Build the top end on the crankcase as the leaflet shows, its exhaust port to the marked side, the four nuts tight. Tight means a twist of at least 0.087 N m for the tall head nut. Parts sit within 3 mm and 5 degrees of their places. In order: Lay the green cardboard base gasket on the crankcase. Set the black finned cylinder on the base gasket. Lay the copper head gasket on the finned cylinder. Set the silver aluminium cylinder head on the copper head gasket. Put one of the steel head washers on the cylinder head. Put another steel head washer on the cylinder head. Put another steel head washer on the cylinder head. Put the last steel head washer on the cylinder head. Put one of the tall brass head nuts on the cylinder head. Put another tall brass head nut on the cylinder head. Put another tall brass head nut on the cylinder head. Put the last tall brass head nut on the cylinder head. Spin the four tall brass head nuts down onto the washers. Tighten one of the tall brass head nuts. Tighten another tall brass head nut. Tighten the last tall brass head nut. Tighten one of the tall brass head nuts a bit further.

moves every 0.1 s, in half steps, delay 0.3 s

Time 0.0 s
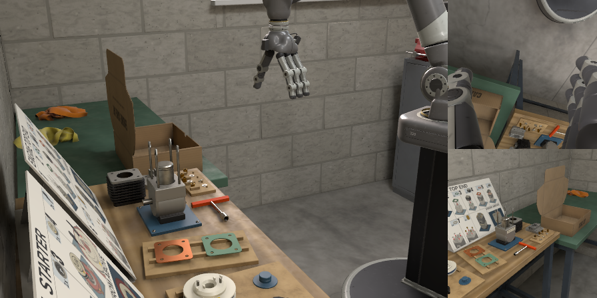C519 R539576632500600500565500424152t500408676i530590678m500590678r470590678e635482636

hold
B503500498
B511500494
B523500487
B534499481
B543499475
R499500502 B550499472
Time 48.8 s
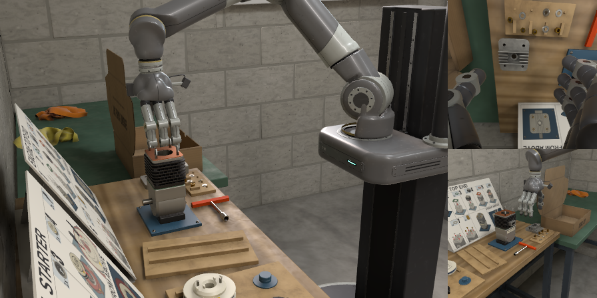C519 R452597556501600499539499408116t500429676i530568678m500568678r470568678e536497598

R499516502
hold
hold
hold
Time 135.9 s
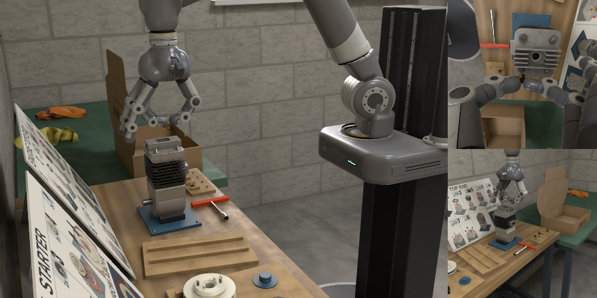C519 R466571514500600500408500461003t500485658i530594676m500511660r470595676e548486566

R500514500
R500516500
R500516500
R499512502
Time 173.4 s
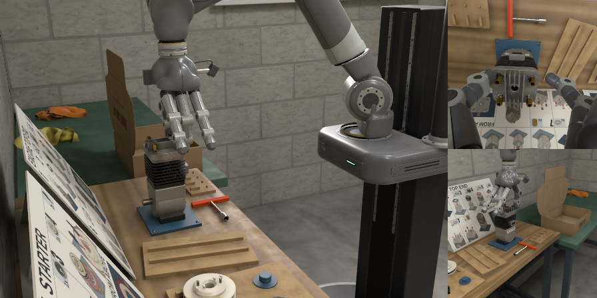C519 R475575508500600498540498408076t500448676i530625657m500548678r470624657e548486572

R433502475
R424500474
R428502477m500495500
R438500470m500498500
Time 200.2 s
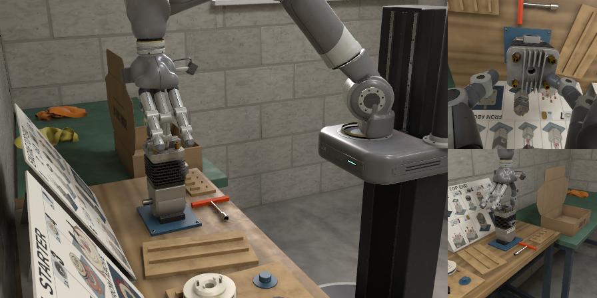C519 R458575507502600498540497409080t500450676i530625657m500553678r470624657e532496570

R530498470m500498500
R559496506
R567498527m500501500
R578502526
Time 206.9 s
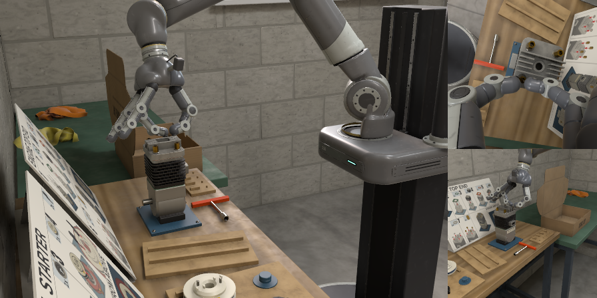C519 R466577514517591461418491443003t500486658i530621660m500512661r470625657e541490583

R501500498507536485500t500508494i500499501m500482490r500494505
R501500498509550478500t500512490i500495504m500475484r500493506
R500502500510554476500t500513490i500493506r500493506
R502502501510556476500t500514490i500492506r500492506
R502502501512556476500t500515489i500493505m500476485r500492506
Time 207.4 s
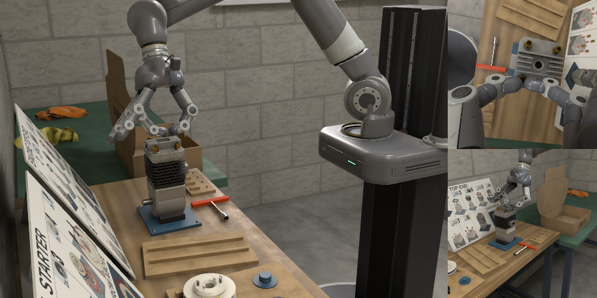C519 R466577514516591461409499459003t500487659i530619662m500513660r470621660e542489581

R502504501512556476500r500492506
R502504501510556476500i500499501m500477486r500492505
R502504501508544482500
R503504499503520490500
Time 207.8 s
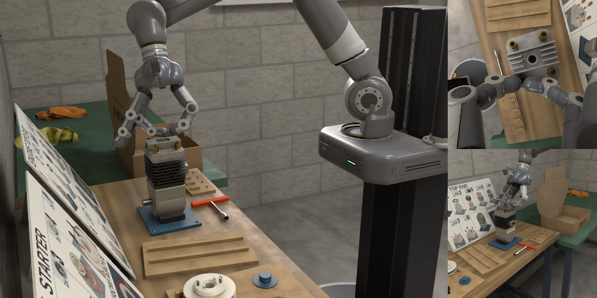C519 R466577514516591461402519502002t500486659i530608670m500512660r470612667e543488577

Rt500516488r500496502
R503504499500500500500t500511493m500481488r500495503
Rt500511494r500495503
Rt500509495i500501499m500483490r500499500
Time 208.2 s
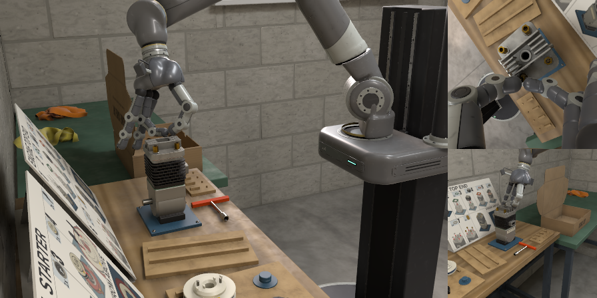C519 R466578514517590461408529527000t500490656i530608670m500507657r470605672e543488576

Rt500502498i500508494m500494496r500510493
Rt500493501i500509493m500507501r500520487
Rt500490502i500511492m500511502r500522484
Ri500511491m500510503
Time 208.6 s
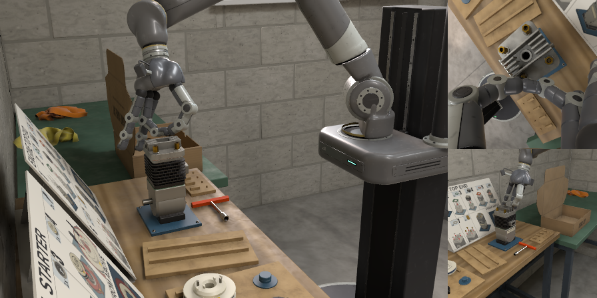C519 R466578515516590461408528527000t500490656i530608670m500507657r470601674e544488576

Rm500509503
Rm500504502r500505496
Rm500501500
hold
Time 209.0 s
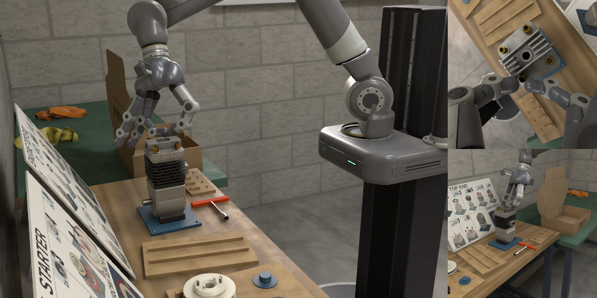C519 R466578514516590461408528527012t500481657i530622659m500516659r470620661e544488576

hold
hold
hold
R500496500
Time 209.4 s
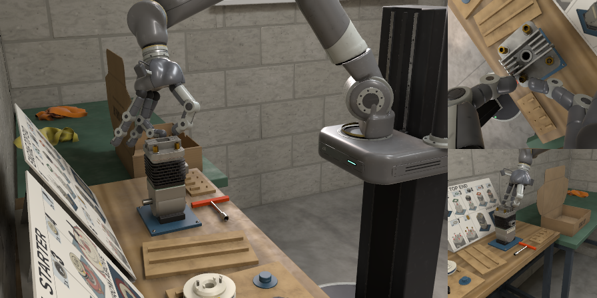C519 R466578514516590461408528527016t500480658i530625657m500518660r470623658e544488576

R500490500
R500484500
R500478500
R500478500
R500482500
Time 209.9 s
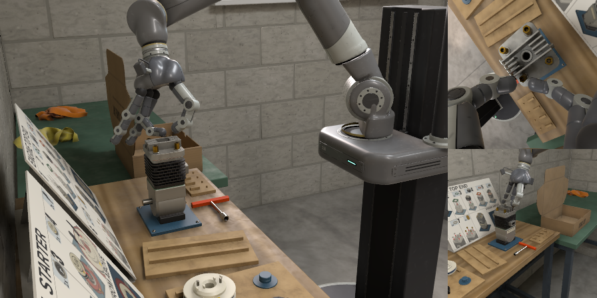C519 R466576514516590461408528527016t500480658i530625657m500518660r470623658e544488576

R500488500
hold
hold
hold
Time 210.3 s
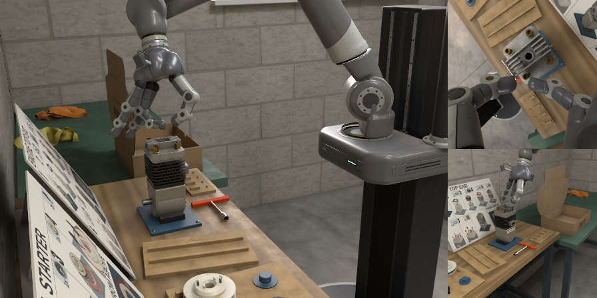C519 R466572514516591461408528527016t500480658i530625657m500518660r470623658e545487576

R499498496503494503500t500502499m500498499r500501499
R499494491510486509500t500504499i500497502m500495498r500499501
R496492480515476517500t500501500i500500499m500499500r500501499
R494488471522464524500t500502499i500499501m500497499r500500499
R492490466531454527500t500499501i500503498m500501502r500502498
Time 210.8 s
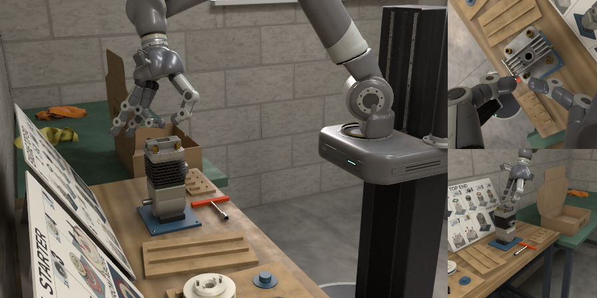C519 R466572514516592463407526524014t500480657i530624657m500518659r470623659e545487574

R492492460538446527500i500501499m500501501r500504496
R490496457541442523500r500503497
R490502457542442520500i500501499r500505496
R490510459544444514500i500503497r500503497
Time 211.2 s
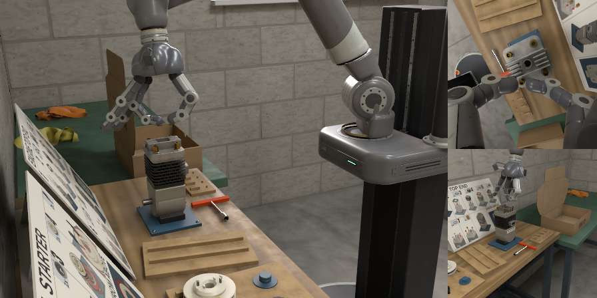C519 R464570508507599485400506498011t500482657i530625657m500516660r470620661e544488566

R493516462545444510500i500503497
R494524471542450507500i500504496r500505496
R496528480537460503500i500503497r500505496
R497528489529472501500
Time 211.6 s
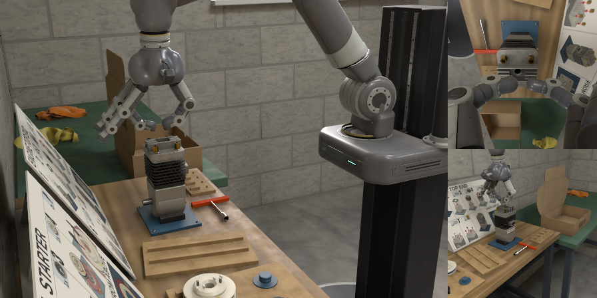C519 R462570500494598517410502456012t500481658i530622660m500516660r470621660e540493551

R498524493519482500500r500501499
R501516498508492500500i500503497
R502508501
hold
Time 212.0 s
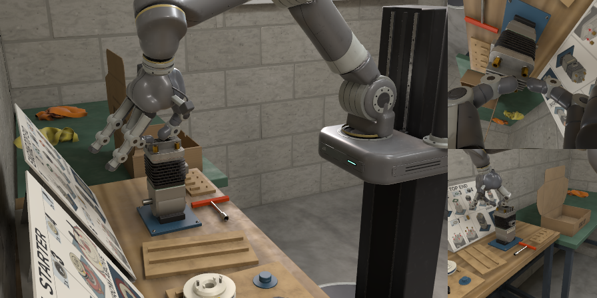C519 R461576496485592537426514435012t500481658i530620661m500517660r470624658e538498541

Ri500503497r500502498e494502506
R500500500
Ri500506494
Rt500504500i500507494m500496500r500502498
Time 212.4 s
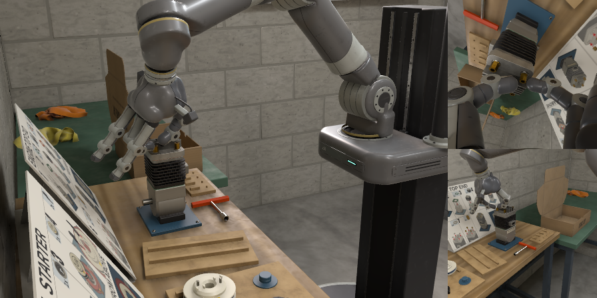C519 R461578496484591539427515434012t500481658i530619662m500517660r470623658e537499542

Rt500505500m500495500
Rt500505500m500495500
Rt500504500m500495500
Rt500504500m500500499
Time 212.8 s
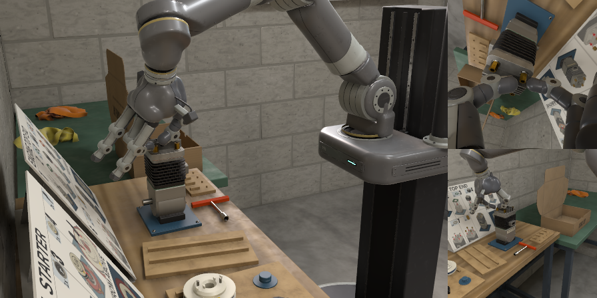C519 R461578496484591539427515434009t500483658i530621661m500515660r470623659e537499542

Rt500501500m500500499
Rt500504497i500499501m500491495r500501499
Rt500508493i500495504m500482490r500497502
R500500500499504502500t500513491i500491507m500476485r500494505
R499500502496524511500i500492506r500492506
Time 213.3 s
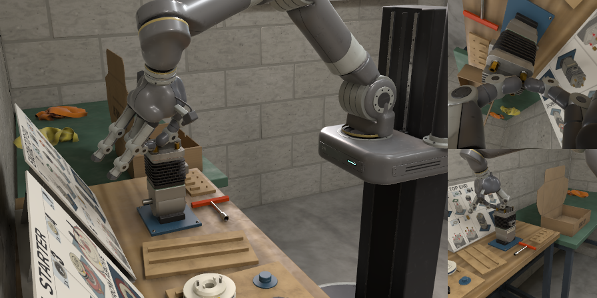C519 R461578496484591539427515434003t500487658i530624657m500513660r470622659e537499542

R499498502492544518500t500514490i500492506m500476485r500494504
R499500502489554522500i500492505r500496503
R499500502490556524500i500492505r500499500
R499500502490556526500i500492505
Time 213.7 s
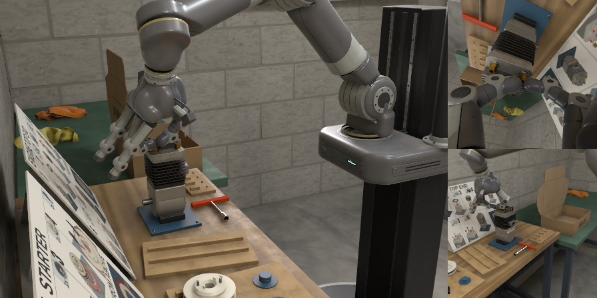C519 R461578496483591539418510443002t500487658i530616664m500512660r470611668e538499541

R499500502490556526500i500492505r500501499
R499502502490556524500t500513491i500492505r500495503
R499502504491552522500i500492504m500475483r500493504
R499502504494530513500
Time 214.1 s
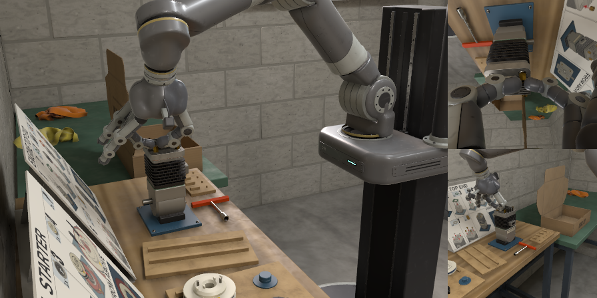C519 R461578496484591539403492478002t500487658i530607670m500513661r470607670e539498541

R499502504499510504500
Ri500497501r500496502
hold
R500500500
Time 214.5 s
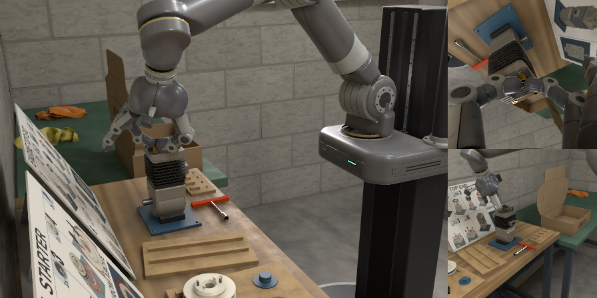C519 R461578496484591538404477513003t500487658i530597675m500513662r470601674e540498540

hold
Rt500513492m500474482r500498501
hold
R499500502t500511493m500478484r500499500
Rt500505497m500490494
R499502504t500499500m500501500r500501499
Rt500498500m500502500
Rt500496500m500504500
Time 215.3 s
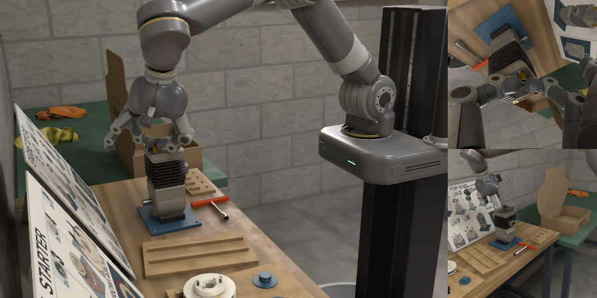C519 R461578496484591539404477513003t500487658i530595676m500513662r470597676e540498540

Rt500495500m500505500r500501500
Ri500512494m500506500r500511494
Ri500517491r500519489
Ri500517490m500503500r500518489
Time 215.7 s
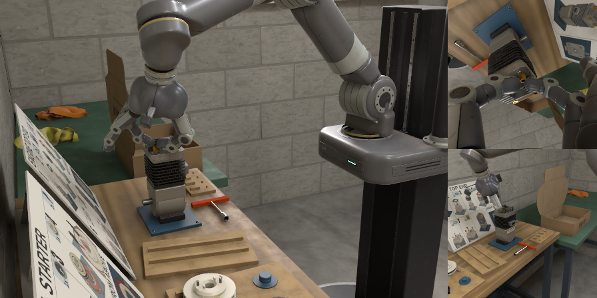C519 R461578496484591539404477514006t500484658i530595676m500514661r470598675e540498540

Ri500516489m500501500r500514490
Ri500513490r500507494
R498496499i500510492r500505496
R500492500500498500500r500505496
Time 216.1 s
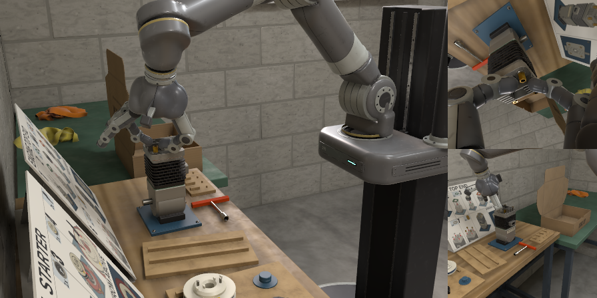C519 R461578496484591539404477514013t500482657i530612667m500518660r470617664e540498540

R502486501501492496500m500499500
R504478501502482492500
R510472503506468487500i500501499r500502498
R517472507508456482500m500499500
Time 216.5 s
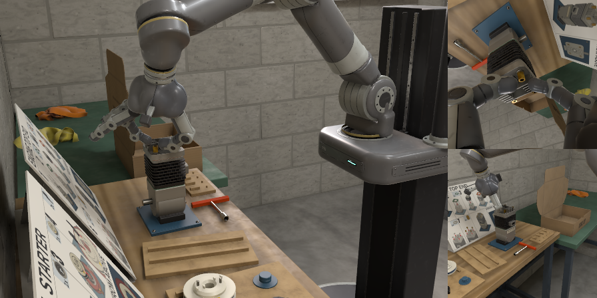C519 R461577496483591539404477513014t500481657i530623658m500518660r470622659e540498540

R524478510510446476500r500503497
R529486513512442474500
R529500513512440474500
R530512512510440474500
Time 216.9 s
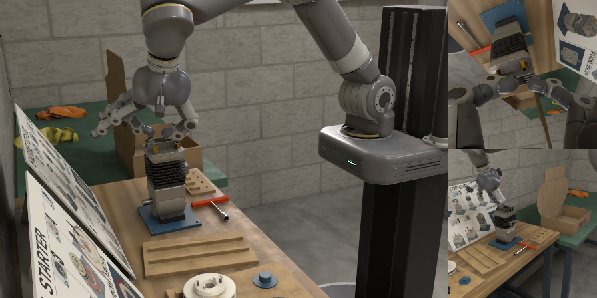C519 R464571497483591538402489483013t500481657i530624657m500517660r470622659e543494542

R524520510510446476500
R517526507510454480500
R510526503507468485500
R504522501503482490500
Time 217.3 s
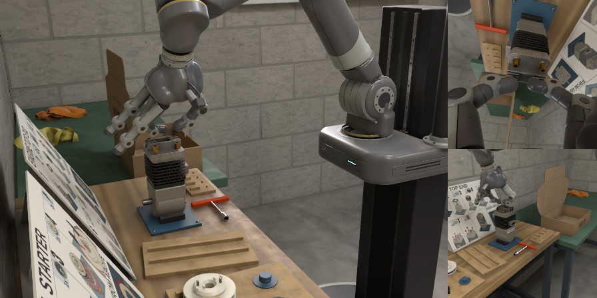C519 R470572500483591538420510441012t500481657i530624657m500517660r470622659e547491546

R499516502501492496500
R500510500
R502504501500500500500
hold
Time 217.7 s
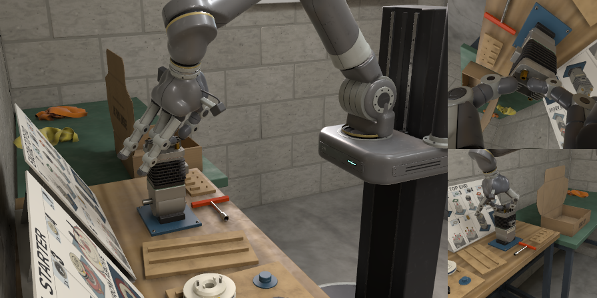C519 R472577501483591539436520425012t500481657i530624657m500517660r470622659e546491547

hold
hold
Rt500504501m500495500r500502498
hold
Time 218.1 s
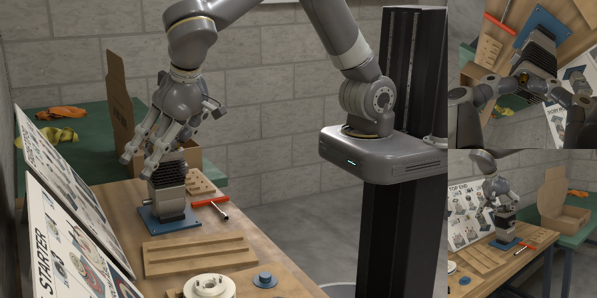C519 R472578501483591539437520425012t500481657i530624657m500517660r470622659e546491547

Rt500504500m500495500
Rt500504500m500500499r500503497
R500500500t500504500
Rt500504500
Rt500504499
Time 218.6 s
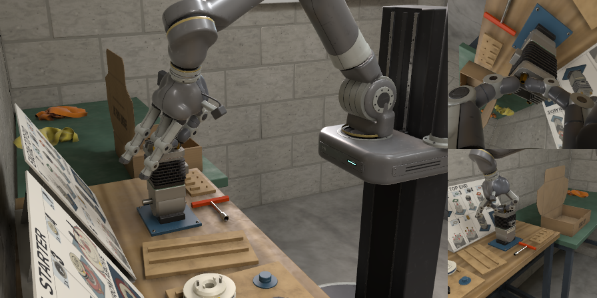C519 R472578501483591539437520425005t500485658i530624657m500513661r470621660e546491547

Rt500503497i500498502m500494497r500503498
Rt500508494i500495505m500485492r500499501
Rt500513490i500493506m500478486r500495504
R500500500499510504500i500492506r500492506
R500500500494532513500t500514490i500492506m500478486r500492506e497502503
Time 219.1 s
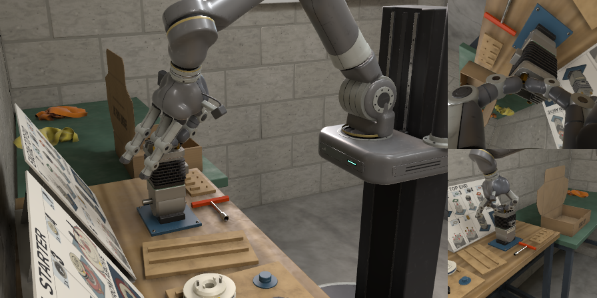C519 R472578501483591539437520425003t500488658i530624658m500514659r470622660e546491547

R500500500491548520500i500492506r500492506
R499500502490554524500i500492505r500492505
R497500501490556524500i500492505r500492505
R497500501490556524500i500492505r500494504
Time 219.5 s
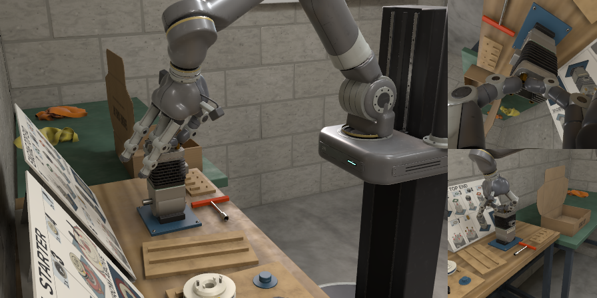C519 R472578501484591539424514436003t500488658i530614665m500513660r470614666e546491547

R497500501490556524500i500492505m500477485r500493504
R497500501490554524500t500513491i500492504r500495503
R497500501491546520500
R497500503494524511500
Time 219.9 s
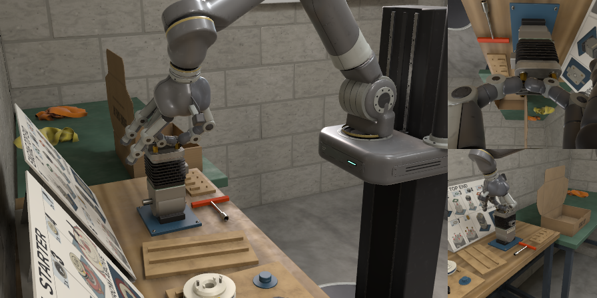C519 R472578501484591539403494475003t500488658i530604672m500514660r470605672e547491545

R497500503499506504500t500513492i500496501m500476484r500499500
hold
hold
Rt500508496i500501500m500485491r500499500
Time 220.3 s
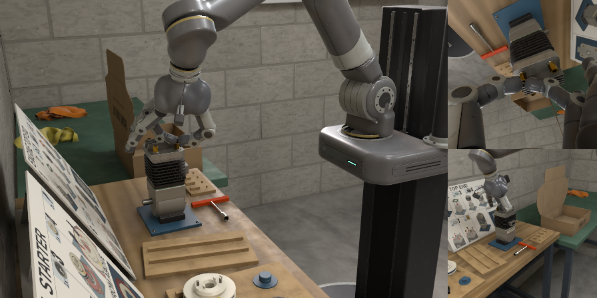C519 R472578501484591539402482502003t500488657i530597675m500514661r470601674e548491545

Rt500501499m500497498r500500501
Rt500499500m500501500r500501500
Rt500497500m500503500
Rt500496500m500505500
Rt500496500m500504500
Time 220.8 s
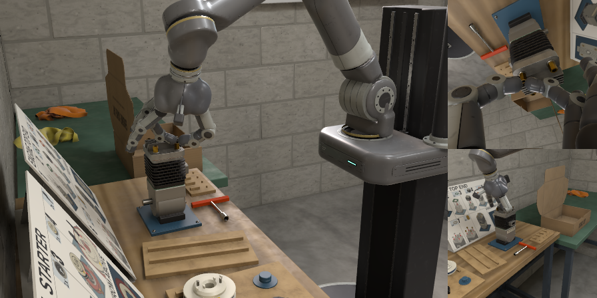C519 R472578501484591539402482501003t500487658i530596676m500514661r470600674e548491545

hold
hold
Rm500502501
hold
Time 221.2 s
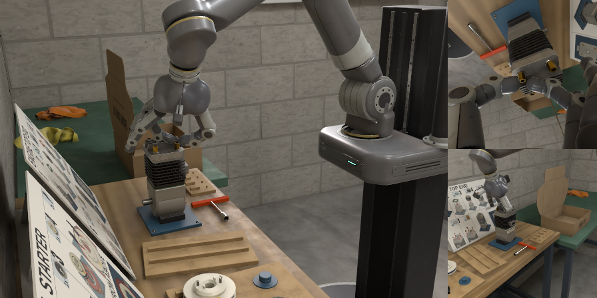C519 R472578501484591539402482502010t500484658i530596676m500517660r470600674e547491545

R500498500
R500492500498498499500
R497486501495494496500
R494476505488488490500t500499500i500514492m500499499r500512493
R487470508481478481500i500519489m500498499r500514491
R476468516472464476500i500520488r500512492
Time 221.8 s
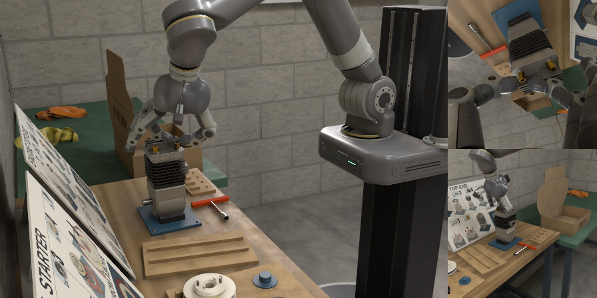C519 R472577501484591538402482500013t500483658i530596676m500519661r470600674e548490546

R466472521462456473500i500516489r500506496
R461482525456452474500i500510492r500514488
R454494525453448477500i500506495r500511490e461510572
R454508525451448483500i500503497r500508493
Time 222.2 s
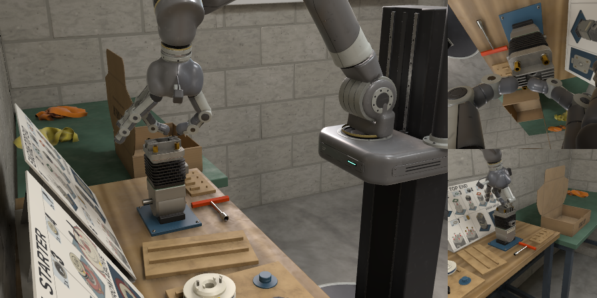C519 R468571503491598519402495481012t500482657i530616664m500517660r470611668e547488556

R459518525450450486500
R469528520454458492500
R477530514461468496500i500504496
R487528507473478498500i500505496
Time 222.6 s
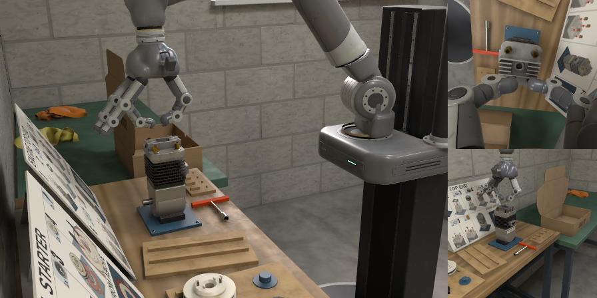C519 R460570507505599488414498449012t500482657i530625657m500517660r470623658e540490567

R495524503484488499500
R499516502i500503497
R499508502498500499500
hold
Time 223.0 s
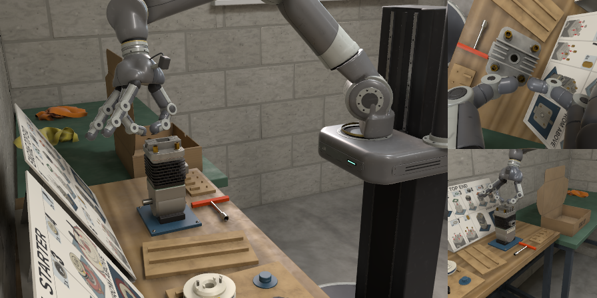C519 R455576509516591463431483429012t500482657i530623658m500517660r470624657e531497579

hold
hold
Rt500502501m500497500
Rt500504501m500495500
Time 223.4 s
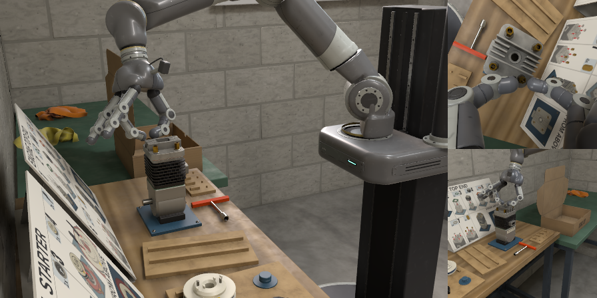C519 R455578510516591461432482429012t500482657i530625657m500517660r470624657e531497580

Rt500505500m500495500
Rt500505500m500494500
Rt500504500m500494500
Rt500500499m500497498
Rt500505495i500495504m500489492r500496503
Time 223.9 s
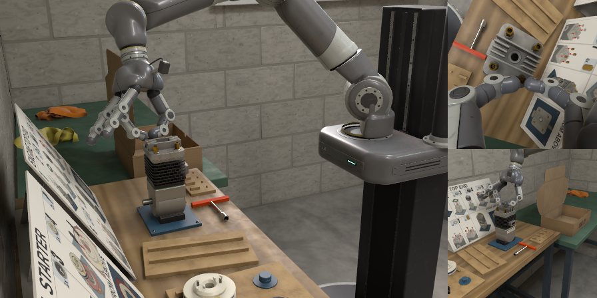C519 R455578510516591461432482429003t500486658i530625657m500512661r470624657e531497580

Rt500511492i500493506m500481487r500493506
Rt500514491i500493506m500477484r500492506
R502500501503518490500i500492506r500492506
R502500501508542482500t500514491i500492506m500476484r500492506
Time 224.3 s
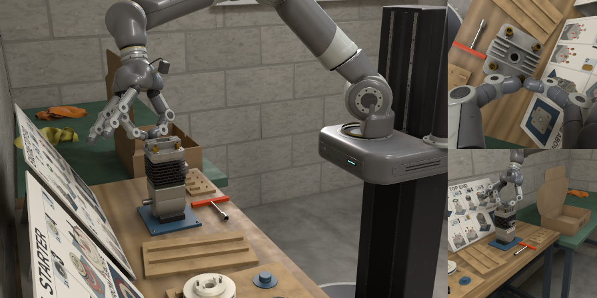C519 R455578509516591461432482429003t500486658i530621660m500512661r470621660e531497580

R502500501509554478500i500492506r500492505
R502500501510556476500i500492505r500492505
R502500501510556476500i500492505r500492505
R502500501512556476500i500492505r500492505
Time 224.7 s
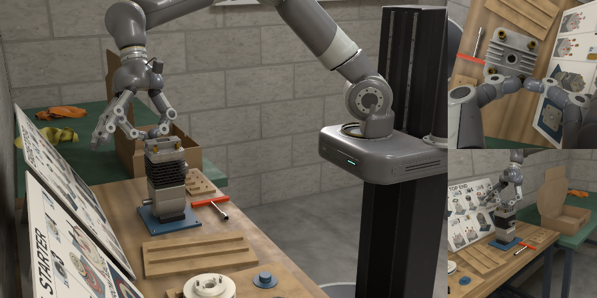C519 R455578509516591461414494449002t500486658i530612667m500512660r470611667e532496578

R502502501512556476500t500515490i500492505m500477485r500492505
R502502501510554476500i500493504r500492504
R502502501505538483500
hold
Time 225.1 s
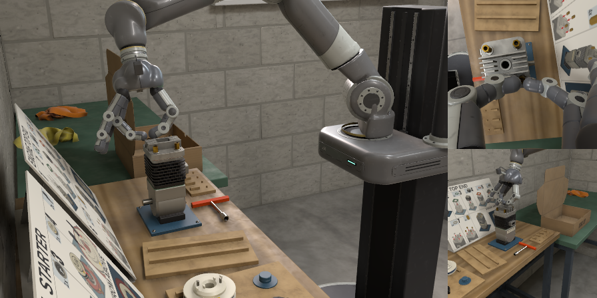C519 R455578510516591461401514490002t500486659i530602673m500511660r470601673e533495574

Rt500515489m500478486r500498501
hold
Rt500513491i500499500m500481489
Rt500506496m500492496
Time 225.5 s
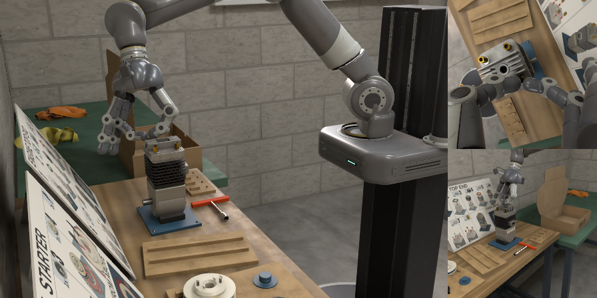C519 R455578510516591461402521507002t500486659i530598675m500511660r470596676e533495573

Rt500499500i500501500m500500501r500501499
Rt500498500m500502500
Rt500496500m500503500
Rt500495500m500505500
Rt500494500i500510494r500511494
Rt500496499i500513492r500516491
Ri500514491r500521487
